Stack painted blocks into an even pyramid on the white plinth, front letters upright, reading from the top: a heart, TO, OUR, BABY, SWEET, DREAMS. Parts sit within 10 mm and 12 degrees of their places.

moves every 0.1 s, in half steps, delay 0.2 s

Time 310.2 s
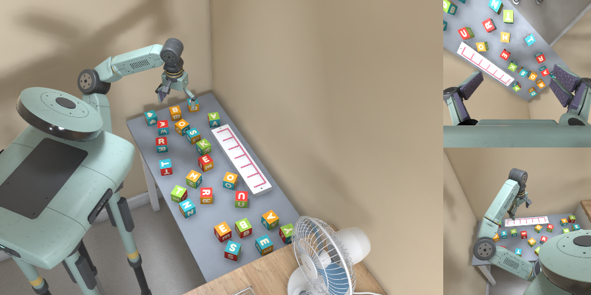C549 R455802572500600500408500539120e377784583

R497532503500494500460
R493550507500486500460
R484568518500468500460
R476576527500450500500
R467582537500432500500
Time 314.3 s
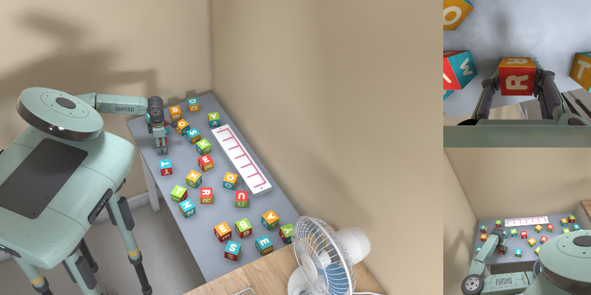C549 R426898604500600500514500401050e340819584

R500494500
R503482500500498500500
R511458499500492500500
R526436501500482500500
R551426503500466500500
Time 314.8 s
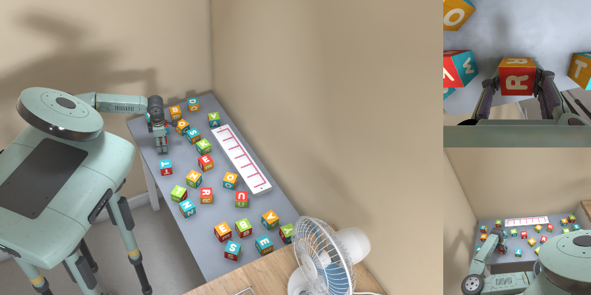C549 R427894604500600500517500401050e340817584

R578430503500448500500
R601450502500432500500e591474539
R613474502500424500500e605504548
R623492503501418499500e613508545
R623500503501416499500
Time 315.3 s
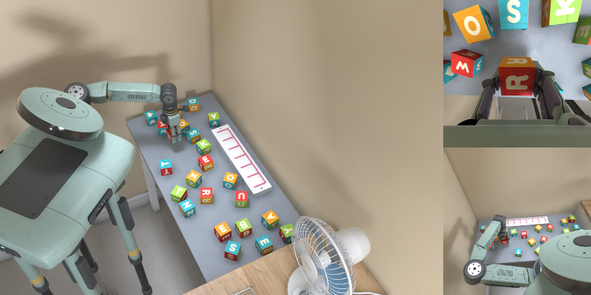C549 R448879604499600500562500421050e359810592

R621500503501416499500
R622500505501416499500
R622500505503416500500
R621500503503418500500
R613500502503422497500
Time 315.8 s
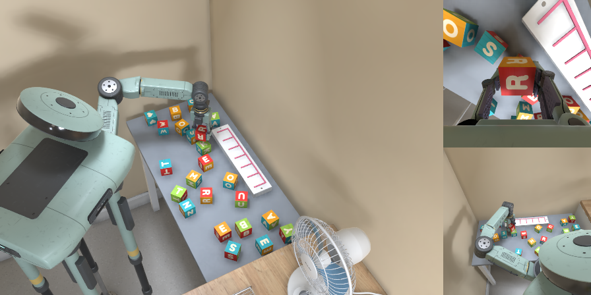C549 R481879605499600499599501486050e392808596

R604502504503428497500
R580508504503444497500
R557516503501460499500
R531530504501478499500
R513540504501490499500
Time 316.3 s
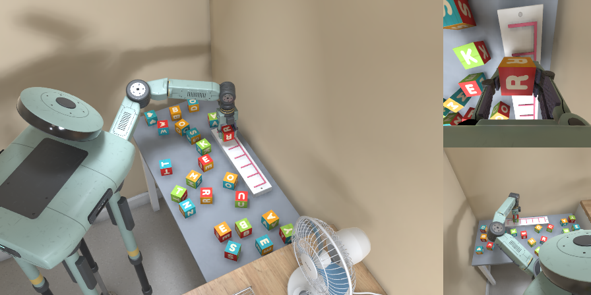C549 R505880605499600500591501542050e416810593

R503530503
R500514500
hold
hold
hold
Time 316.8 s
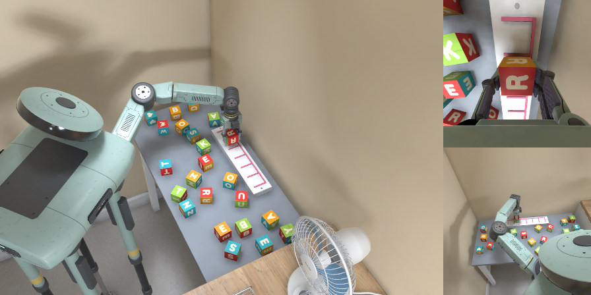C549 R506886605500600500589500546050e418813593

R500502497
R501504496
R501508496
R500512497
R500514497
R500514500
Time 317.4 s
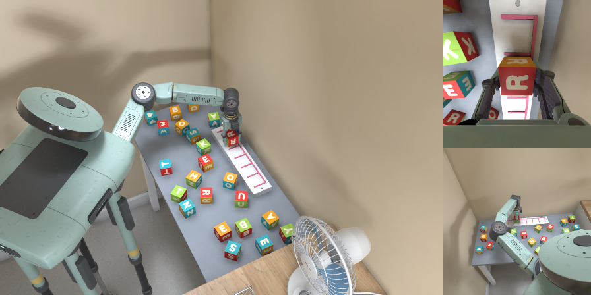C549 R507888604500600500589500545050e418813593

R500510500
R500508500500502500518
hold
hold
hold
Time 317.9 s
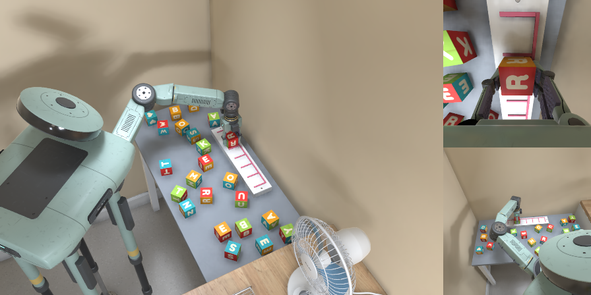C549 R507891604500600500589500545055e418815593

hold
hold
R500498500
R500492500
R500482500
R499458501
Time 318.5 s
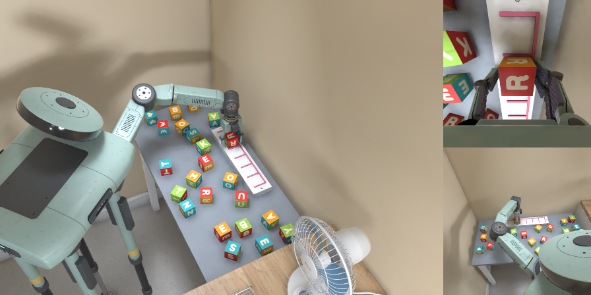C549 R507890604500600500589500545068e418814593

R497436503
R493430510
R484438524499502501500
R467460546499504501500
R453482565500506500500
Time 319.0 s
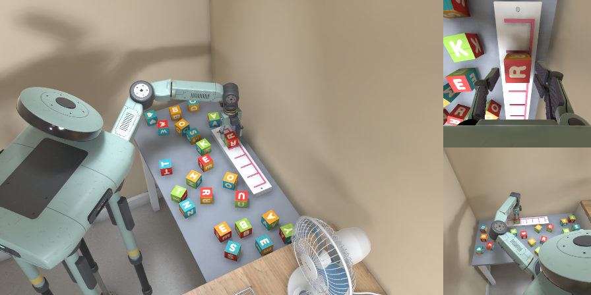C549 R506877606500600500590500545068e416808592

R441496584500508500500
R434500594500510500500
R429502600500510500500
R426502600500510500500
R429500600500510500500
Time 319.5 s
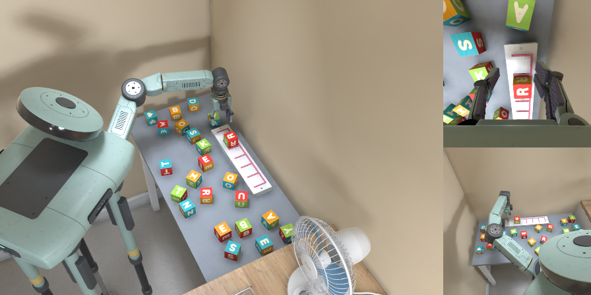C549 R492873626500600500592500538068e406809595

R429500600500510500500
R430500599501510501500
R428502602501510501500
R434502594501508501500
R439506585501508501500
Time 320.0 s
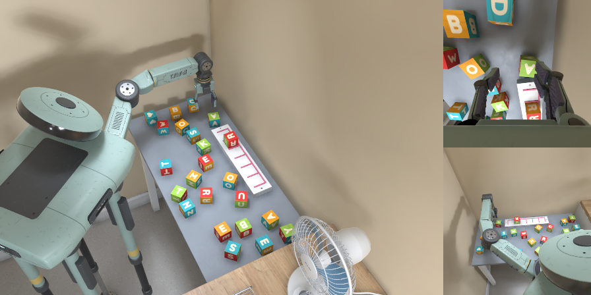C549 R473873652500600499596500529068e402815598

R454520566
R466538547501504501500
R484550526
R494550513
R499532504
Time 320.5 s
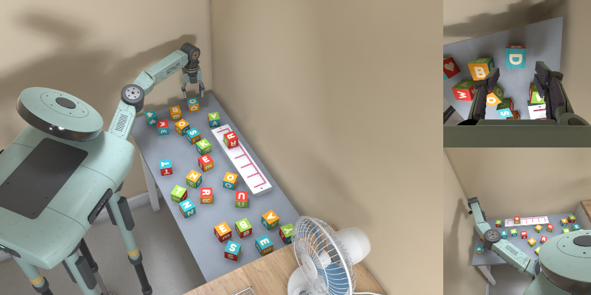C549 R460879670500600499597500524068e406822598

R500514500
R501502499501502499500
hold
R500500500500500500500
hold
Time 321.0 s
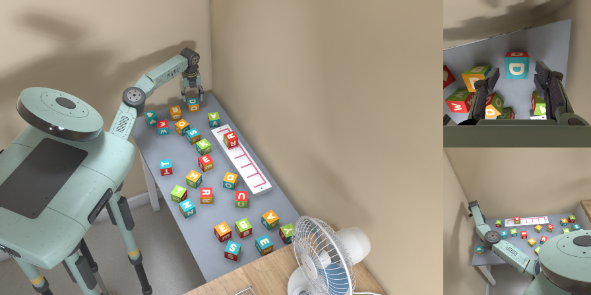C549 R460885671500600500597500523068e405824599

hold
R500510500
R500522500
R501536501
R501544501501500499500
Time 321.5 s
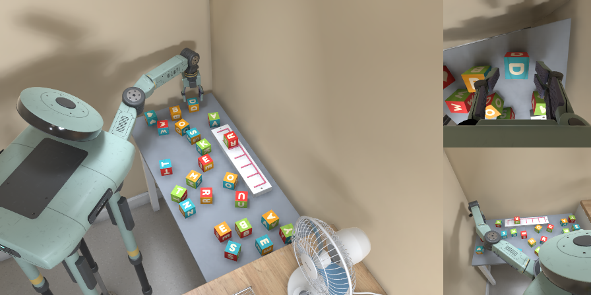C549 R460886671500600500597500524068e405825599

R501546499
R500540500
R500528500
R500518500500500500474
hold
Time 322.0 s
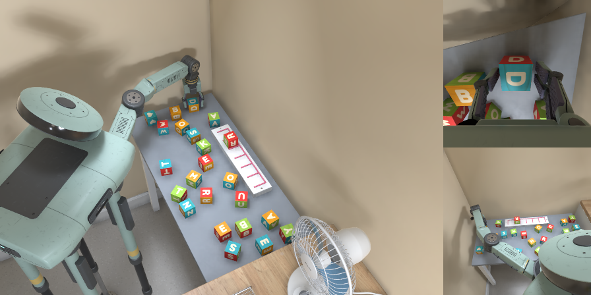C549 R460897671500600500597500524068e404830600

hold
hold
hold
hold
hold
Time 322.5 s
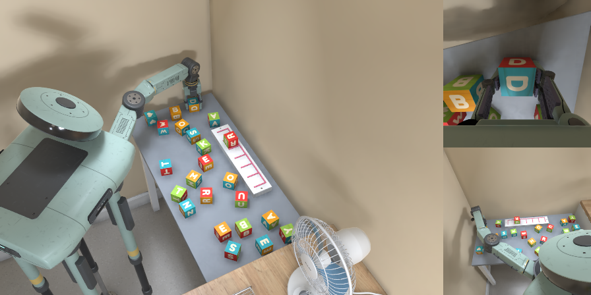C549 R460898671500600500597500524050e404830600

hold
R500498500
R500492500
R501482499
R504458496500508500500
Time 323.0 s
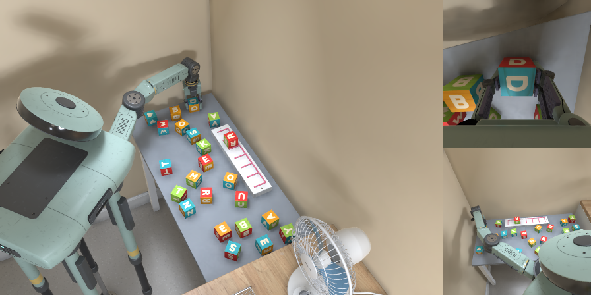C549 R460898671500600500597500524050e404830600

R508434488500518500490
R517424478500536500500
R525430466500554500500
R534452456499570501500
R538476451499578501500
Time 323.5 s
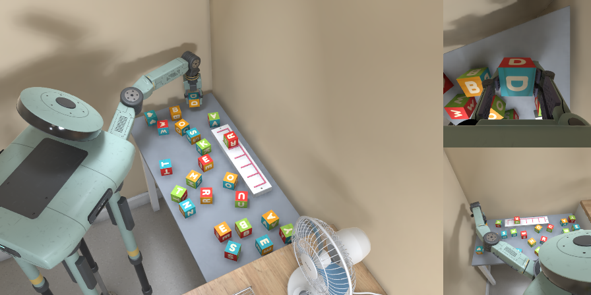C549 R463884667501600501600499504050e403822599

R542492447499584501500
R541498445500586500500
R541500445499586499500
R542500447499586499500
R542500447499586501500
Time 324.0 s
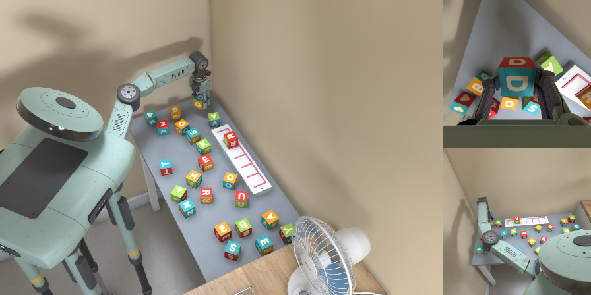C549 R473879654500600501577501436050e401819599

R542500447499586501500
R542500447500586500500
R541500445499588499500
R540500447500584500500
R542500447499586501500
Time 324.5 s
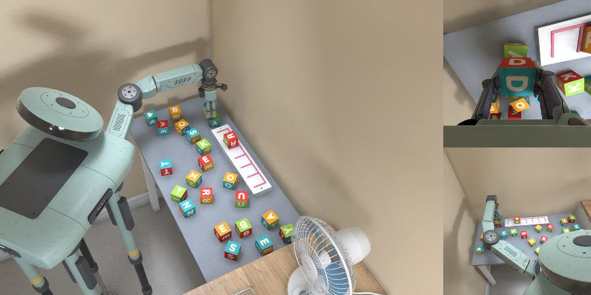C549 R484879640500600501508501400050e404819598

R542500447499584501500
R542500447499586499500
R538500451499582499500
R534500456500572500500
R529506462500558500500
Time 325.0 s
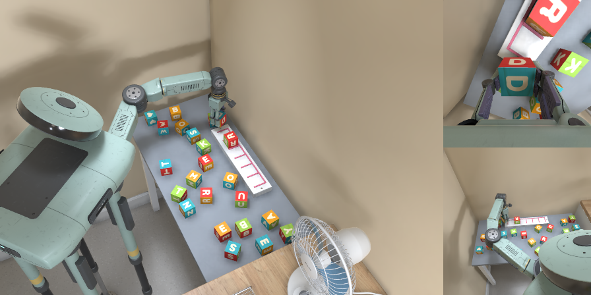C549 R495879626500600500436500424050e409821597

R521516473500540500500
R509530487500522500500
R504538496500510500500
R501530499
R500514500
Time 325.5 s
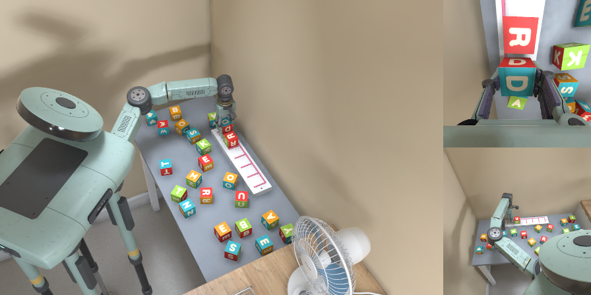C549 R500884618500600500411500455050e412824597

hold
hold
hold
R497506500
R496514499500502500500
R497518500
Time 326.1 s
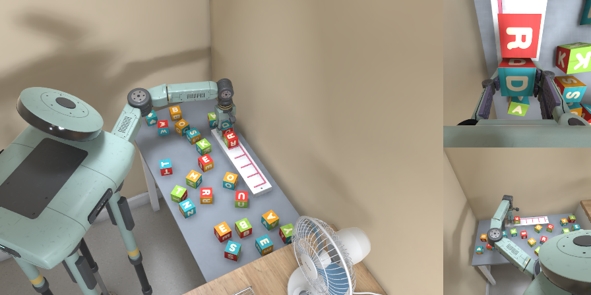C549 R500886618500600500411500455050e412825598

R499516501
R499510501
R500506500500500500518
hold
hold
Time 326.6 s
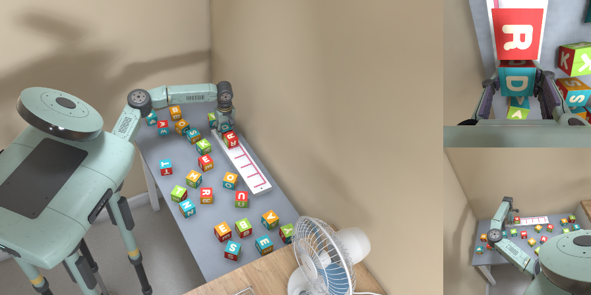C549 R500890618500600500410500456050e412826598

R500500500
hold
hold
hold
R500494500
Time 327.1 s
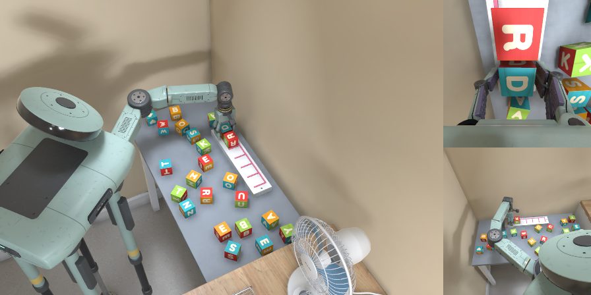C549 R500890618500600500410500456068e412827598

R500482500
R500456500
R497432497500502500500
R494420489500510500500
R489422477500522500500
R479444457500542500500
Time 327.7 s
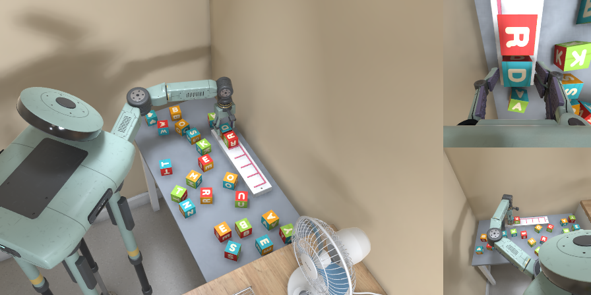C549 R499880618500600500410500457068e411820597

R470468438500562500500
R461488424499580501500
R456498415499588501500
R454502410499592501500
R454502408499592501500
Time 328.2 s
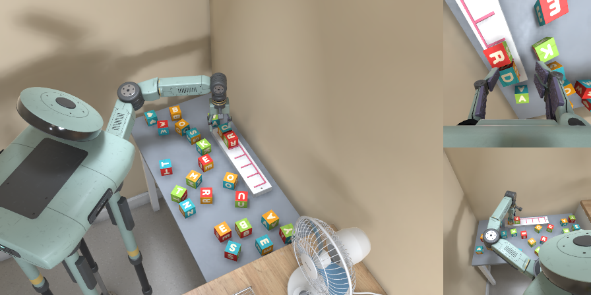C549 R492869603501600500400501507068e401816598

R457508413499588501500
R459518420499582501500
R467540435499566501500
R478558453499548501500
R489562474499526501500
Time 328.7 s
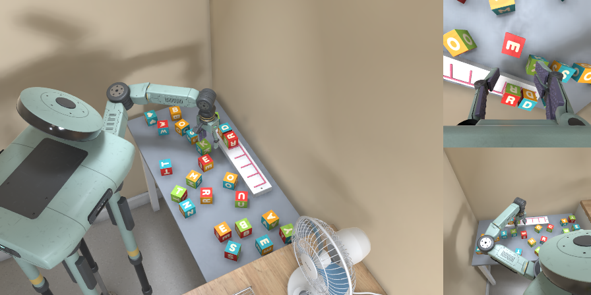C549 R480872581501600501434500575068e392820600

R495554488499512501500
R498534496
R500516500
hold
hold
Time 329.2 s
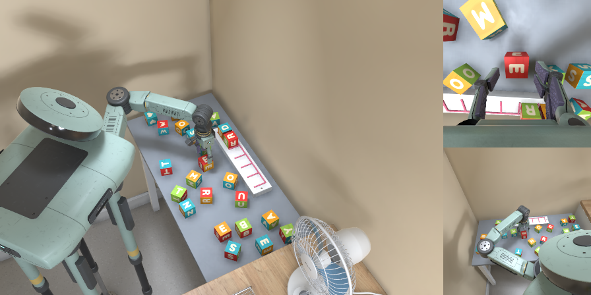C549 R478884576500600501448500586068e391826601

hold
R500510500
R501522499
R501536499497498500500
R501544499
R500546500500500500500
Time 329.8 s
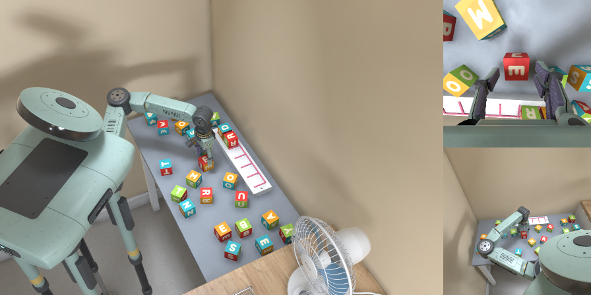C549 R478888576500600500448500585068e391828601

R500540500
R500528500
R499516501500500500474
hold
R500502500
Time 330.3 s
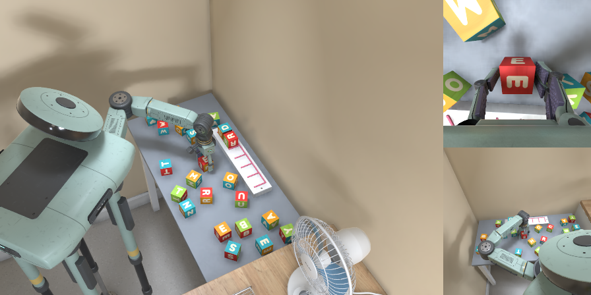C549 R478897576500600500448500585068e392833601

hold
hold
hold
hold
hold
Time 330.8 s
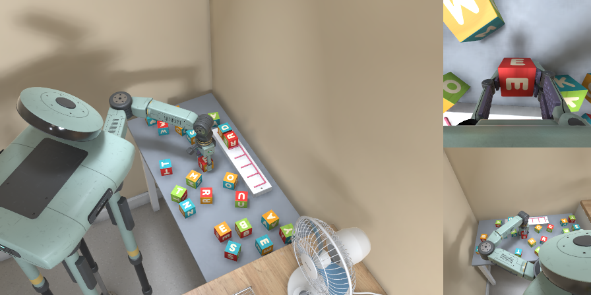C549 R478898576500600500448500585050e392833601

hold
R500494500
R501482501500498500500
R507458504500492500500
R515434508500482500500
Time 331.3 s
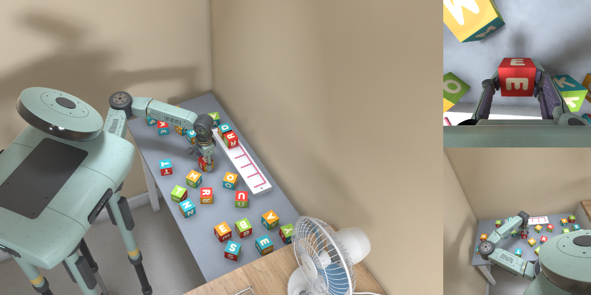C549 R478897576500600499448500585050e391832601

R530414514500462500500
R545412519500444500500
R561420525500428500500
R568440529500418500500
R574464531500412500500
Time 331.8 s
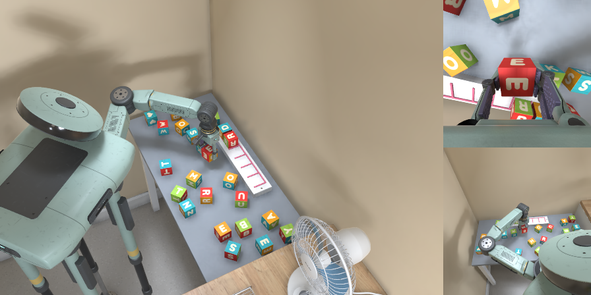C549 R486878580500600499423500564050e399821599

R575484533501410499500
R573496533503412500500
R567500530503418500500
R558508525501430499500
R544522520501446499500
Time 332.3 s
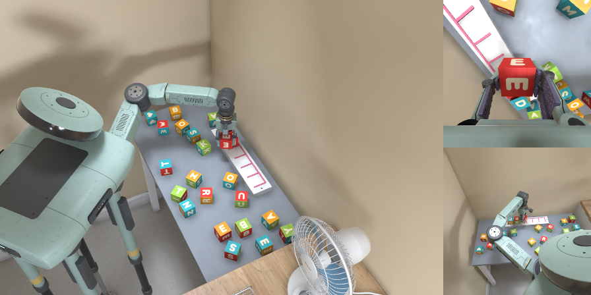C549 R505871588499600499401499490050e417816594

R526542513501466499500
R513560506501482499500
R504562501
R500552500
R500530500
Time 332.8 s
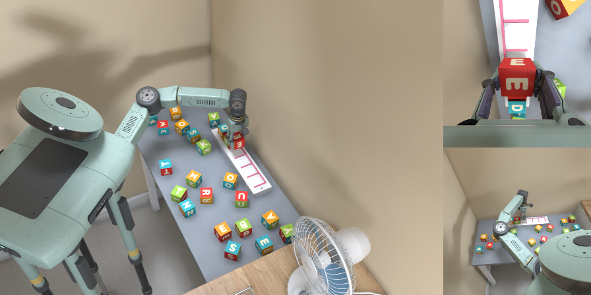C549 R513881591500600499411500455050e423821593

R500514500
hold
hold
hold
R497506500
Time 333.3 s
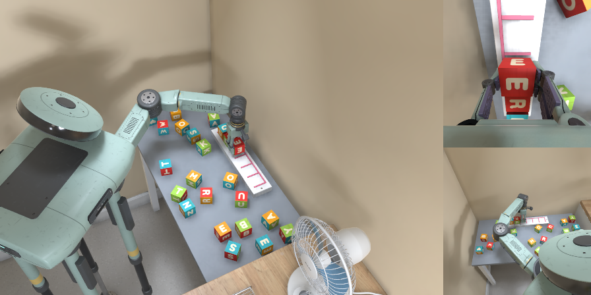C549 R513887591500600500410500456050e423823594

R497512500501498501500
R497516500
R500516500
R500510500
R500506500499500499518
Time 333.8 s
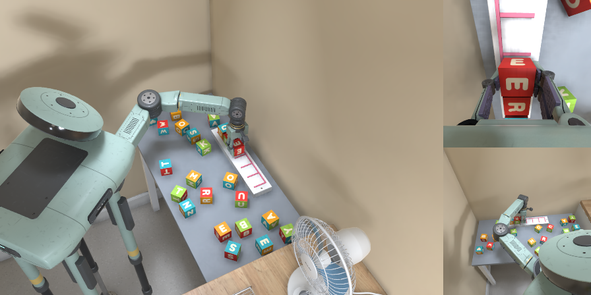C549 R513890591499600500411500455050e423824594

hold
R500500500500500500500
hold
hold
hold
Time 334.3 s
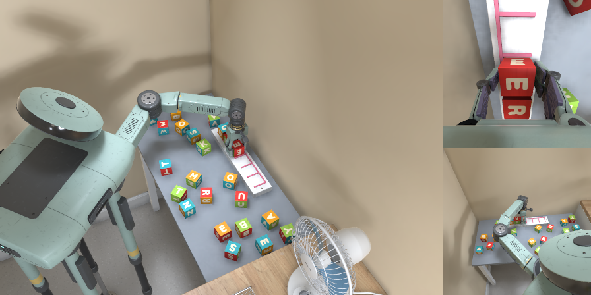C549 R513890591500600500411500455068e423824594

hold
R500494500
R500482500
R501456499
R501434496
R505430486
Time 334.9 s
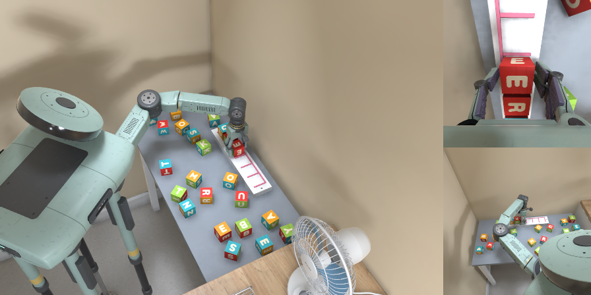C549 R513886591500600500411500455068e423822594

R510440471
R520462448500498500500
R530482422500496500500
R537496402500496500500
R540500393500496500500
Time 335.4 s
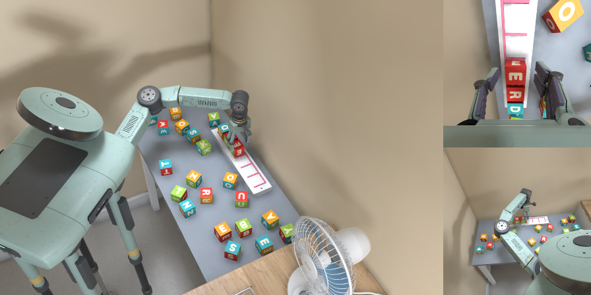C549 R517873580500600500411500453068e427816590

R541500386500496500500
R543500383500496500500
R543500386500494500500
R543500383
R542500384499496499500
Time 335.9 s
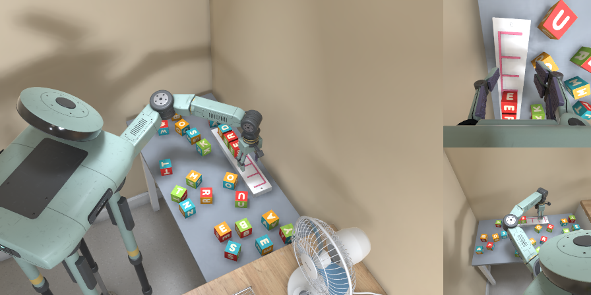C549 R528873551500600501414500450068e443814580

R542500384499496499500
R542502384500494500500
R542502384500494500500
R540502393
R537504402500496497500
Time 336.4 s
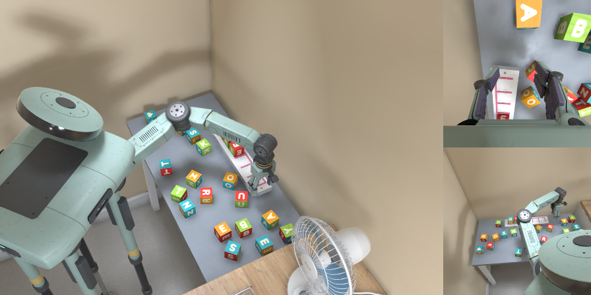C549 R539873520499600500416499446068e460815563

R530520422
R520538442
R511548470
R505548488
R503534497
